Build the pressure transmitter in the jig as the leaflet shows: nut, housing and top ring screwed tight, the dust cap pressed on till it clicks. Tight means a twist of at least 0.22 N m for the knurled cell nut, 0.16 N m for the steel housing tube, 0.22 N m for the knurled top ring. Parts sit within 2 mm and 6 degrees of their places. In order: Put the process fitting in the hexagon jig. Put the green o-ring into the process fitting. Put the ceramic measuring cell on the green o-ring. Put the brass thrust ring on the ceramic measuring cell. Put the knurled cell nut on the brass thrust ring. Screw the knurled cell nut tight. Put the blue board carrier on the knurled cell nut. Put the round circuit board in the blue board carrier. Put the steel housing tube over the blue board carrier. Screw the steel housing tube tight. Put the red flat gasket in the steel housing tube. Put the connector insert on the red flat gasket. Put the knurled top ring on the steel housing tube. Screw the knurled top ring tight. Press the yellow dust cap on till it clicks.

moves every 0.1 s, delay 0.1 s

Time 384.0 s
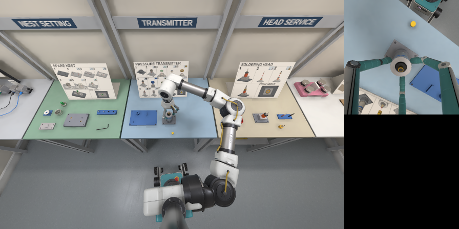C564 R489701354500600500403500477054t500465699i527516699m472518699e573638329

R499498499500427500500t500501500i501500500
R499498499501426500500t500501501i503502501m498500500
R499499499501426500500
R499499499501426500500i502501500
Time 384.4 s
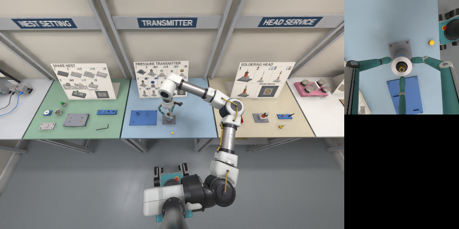C564 R489701354500600500451500413058t500465699i530517699m470519700e573640329

R499498498500426500500
R499498498500425500500t500499500m500499500
R499498499500425500500e501502500
R499499499501425500500
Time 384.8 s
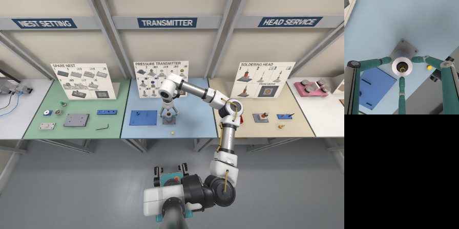C564 R489701354500600500532500405059t500464700i531518699m469519700e573642329

R499499499501426500500
R499499499501426500500
R499499499500426500500
R500499499500426500500
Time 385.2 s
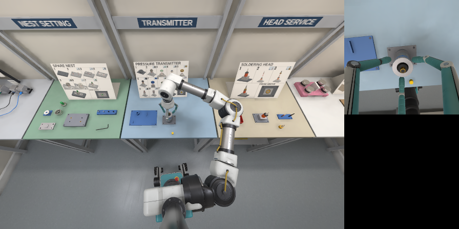C564 R489701354500600500592500460059t500464700i531518699m469518700e573642329

R500499499500426500500
R499499499500426500500
R499499498501425500500
R499499498501425500500e500502500
